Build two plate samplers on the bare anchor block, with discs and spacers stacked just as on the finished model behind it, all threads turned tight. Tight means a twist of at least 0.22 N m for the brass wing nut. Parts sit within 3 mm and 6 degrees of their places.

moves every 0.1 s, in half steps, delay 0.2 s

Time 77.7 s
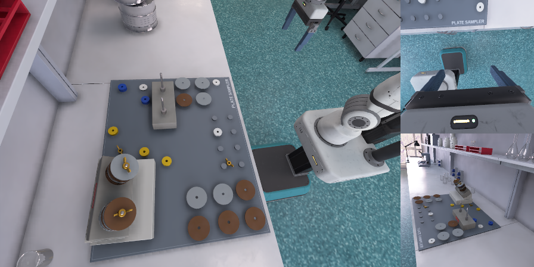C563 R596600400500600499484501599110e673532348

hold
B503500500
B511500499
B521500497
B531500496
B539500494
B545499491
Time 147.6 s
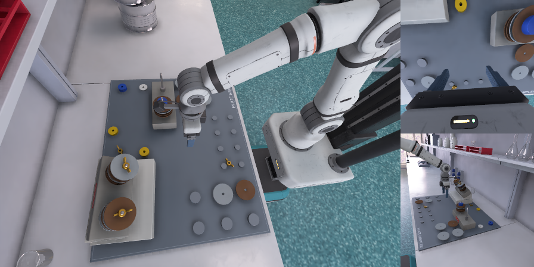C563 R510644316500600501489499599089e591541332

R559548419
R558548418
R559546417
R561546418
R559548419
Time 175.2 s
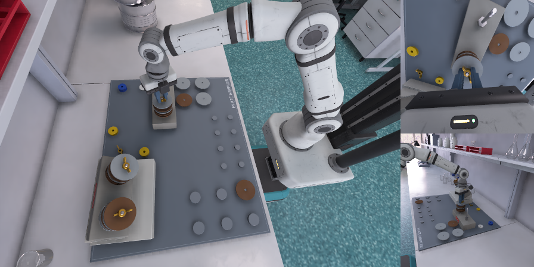C563 R481644356501600500594499535016e568555347

R498500499499608502500
R498500499499602502500
R498500499500590500500
R498500499500578500500
R498500499502574501500
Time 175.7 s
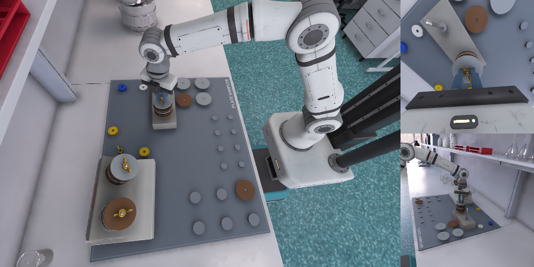C563 R481644356501600500582499443016e568555347

R498500499502560501500
R497500500500532500500
hold
hold
R497500500500516500500
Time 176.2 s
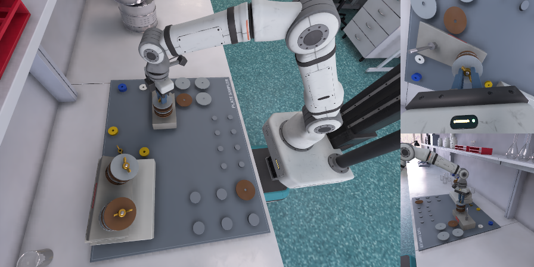C563 R481644356501600500559499419016e568555347

R497500500499530502500
R497500500499538502500
R497500500500538500500
R499500502500526500500
hold
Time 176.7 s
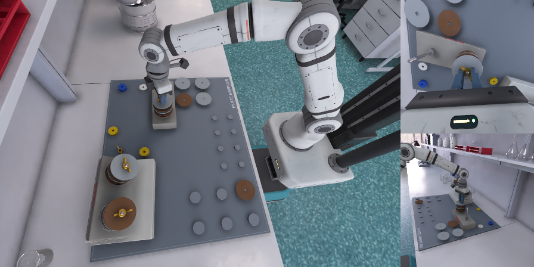C563 R481644356501600500537499407017e568555347

hold
R499500502500504500523
hold
hold
R500500500
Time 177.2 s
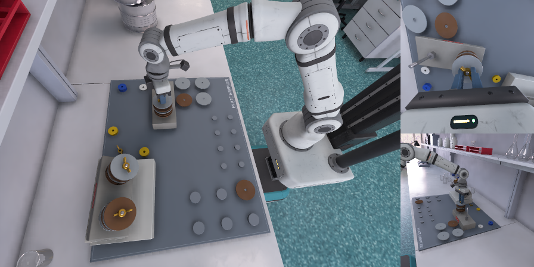C563 R480644356501600500535499406025e568555347

hold
hold
hold
hold
R503480503
R509464505500496500500
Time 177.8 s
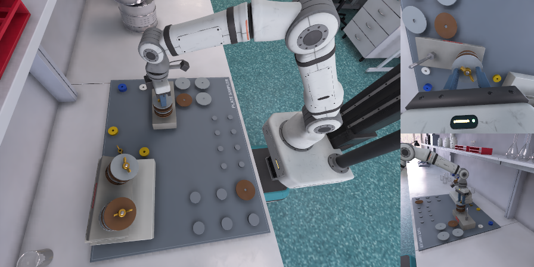C563 R481644356501600500534499406040e568555347

R515462510500478500500
R523476513500458500500
R531488519500438500500
R538494523500428500500
R541500525500422500500
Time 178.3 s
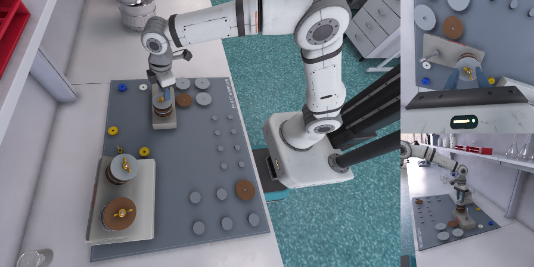C563 R485637359501600500558499419040e573551347

R541506525500422500540
R544516528500422500540
R549526529501422498540
R552536531501420498540
R552544531500420500539
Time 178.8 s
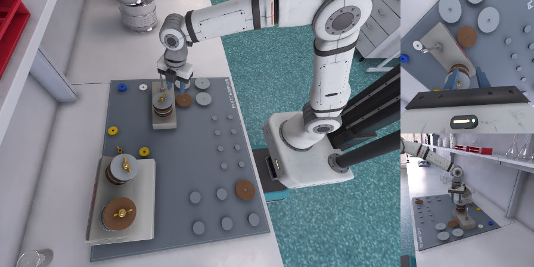C563 R496640366500600500597500475049e581546350

R551548533500422500500
R551550533501422498500
R549550532501422498500
R550550530500422500500
R552550531500422500500
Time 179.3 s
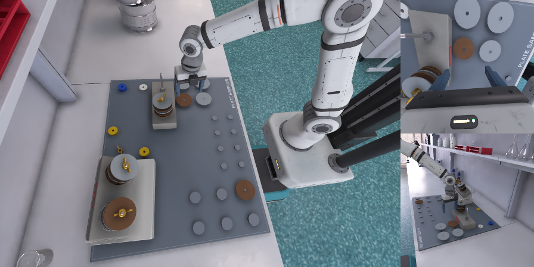C563 R510654375500600500587500550088e586544353

R550550530501422498500
R547548530501424498500
R544544528500430500500
R535532520500446500500
R523522513501464498500
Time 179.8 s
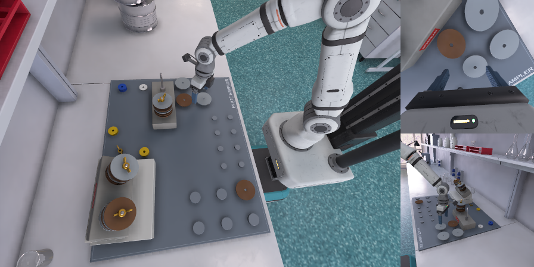C563 R523666382500600500538500592088e587544357

R511512506501482498500
R505504504
hold
R500498500
hold
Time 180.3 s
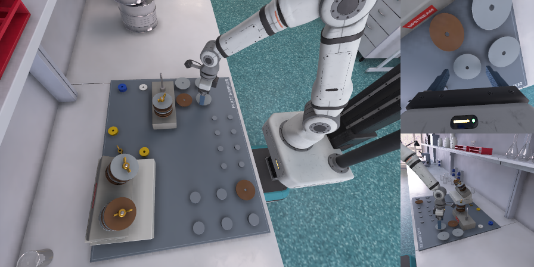C563 R525668384500600500527500596088e587544358

hold
R500514500
R499526502
R499532502
R500528500
R500518500
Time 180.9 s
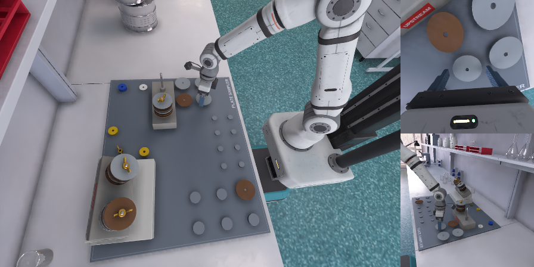C563 R525673384500600500528500596088e584546359

hold
hold
R501500498500500500475
hold
R500500500
hold
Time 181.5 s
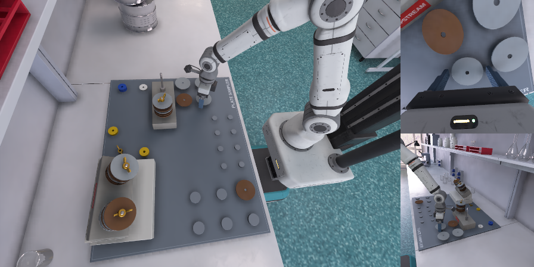C563 R525675384500600500528500596085e583547360

hold
hold
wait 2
R498482499
R493462499500498500500
R475442496500494500500
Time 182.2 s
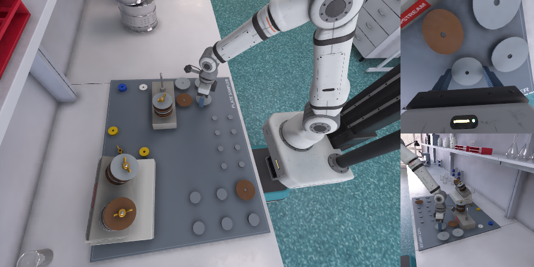C563 R525675384501600500528500596074e584546359

R452434492500488500500
R435430489500484500500
R426430487500482500500
R423432487500480500500
R422434489500480500500
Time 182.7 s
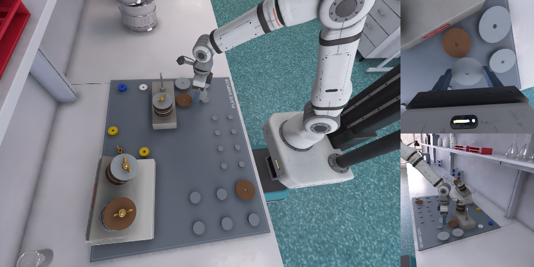C563 R512657382500600500517500599074e585545356

R422434489500482500500
R423434487499482502500
R422438486499480502500
R417444485500480500500
R414462485500484500500
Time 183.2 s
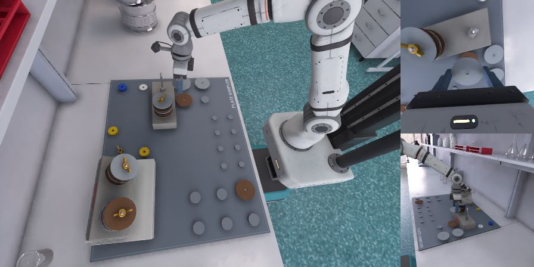C563 R492640378500600500500500600074e577550355

R418484488500486500500
R435500491
R457506493500494503500
R481504495
R494502498
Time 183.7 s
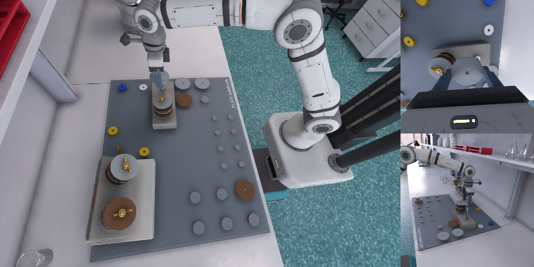C563 R474636375501600500490500599074e563560355

hold
hold
R506498515
R512498530
R518500545
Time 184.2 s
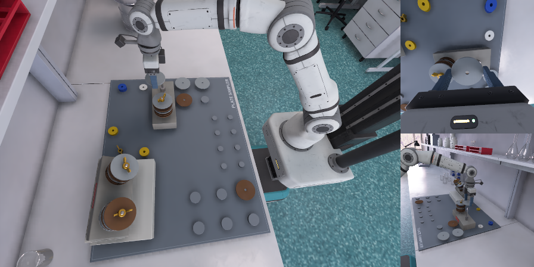C563 R473637376500600500488500599074e563561355

R519500546
R514506537
R508512522501500498500
R502516510
R500518503
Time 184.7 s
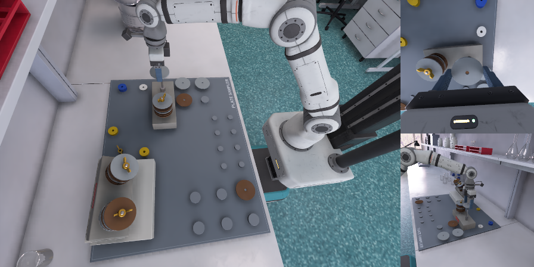C563 R477638385500600500488500599074e565560359

R500520500
R501526498
R500542500
R500558500
R500570500
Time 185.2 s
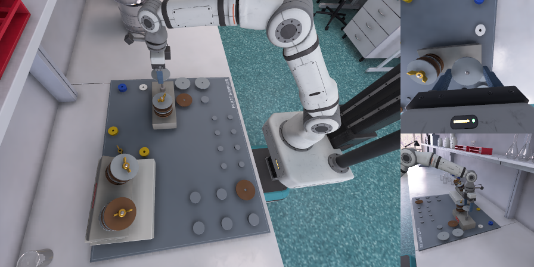C563 R477645385500600501488500599074e563562360

R500568500
R500554500
R500536500500500500513
R500518500
hold
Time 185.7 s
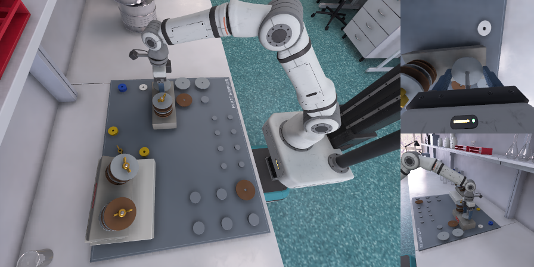C563 R477659386500600500488500599074e560565361

hold
hold
hold
R493484502499500502500
R482470503499502504500
R453470508500504513500
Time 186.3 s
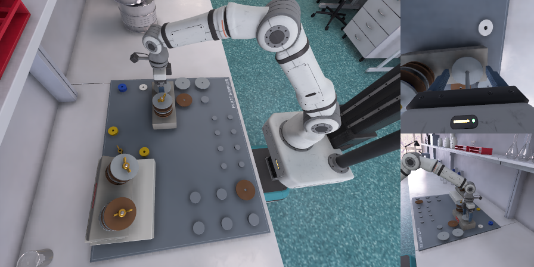C563 R476659386500600500488500599087e560566361

R422484514499508520466
R397498520500510526500
R387506522500510528500
R384516520499508530500
R386528521499508527500
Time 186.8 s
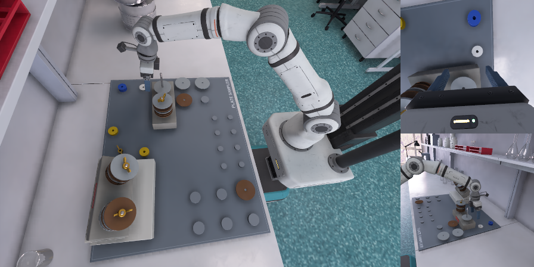C563 R453656390481598501496499600074e553575363

R393540522497508523500
R405542519499506520500
R428536514499504517500
R451524510500502513500
R475512506499502507500
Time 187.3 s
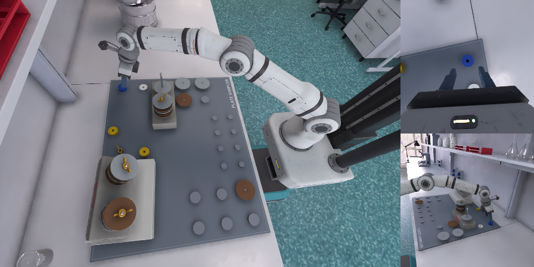C563 R430666394464593500501500600053e540600367

hold
hold
hold
hold
R498512499
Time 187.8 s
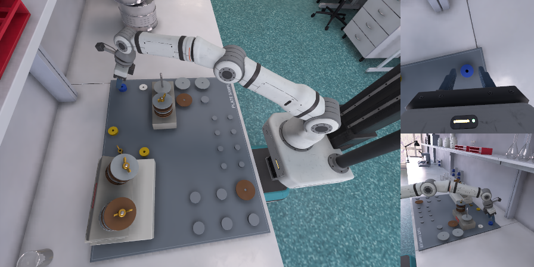C563 R428667394463593501502500600053e539605368

R495524496
R495534496
R498536499
R500532500
R500528500
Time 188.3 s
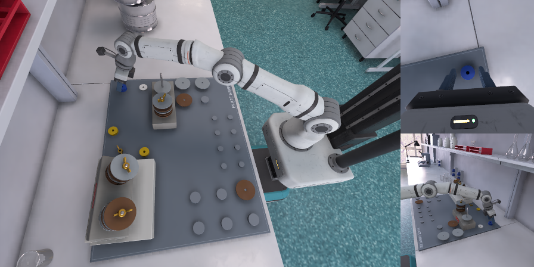C563 R427673394463593501502500600053e538608367

R499516502
hold
hold
R501500498500500500472
hold
hold
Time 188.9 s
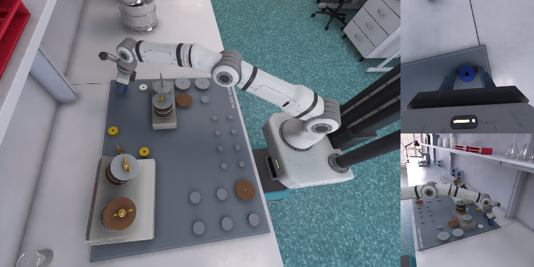C563 R427677394463593501502500600053e538609368

hold
hold
hold
hold
hold
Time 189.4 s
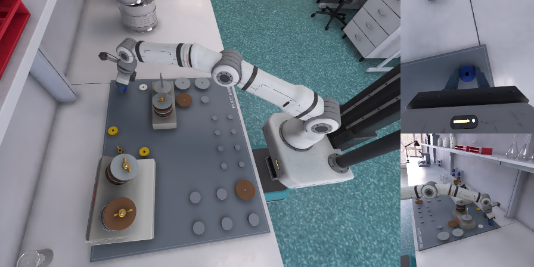C563 R427677394463593501502500600036e538609368

R503478500
R508454499
R527428496
R545414492
R560404489
R566404489
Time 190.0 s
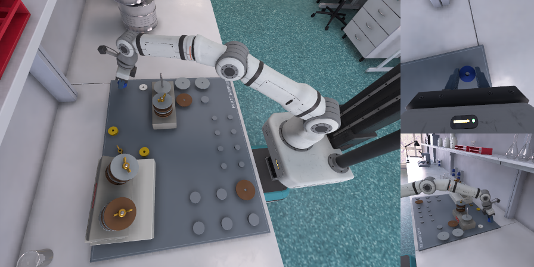C563 R433662393462593501502500600036e542594367

R568406488
R571408488
R581420485
R591436483
R598460484
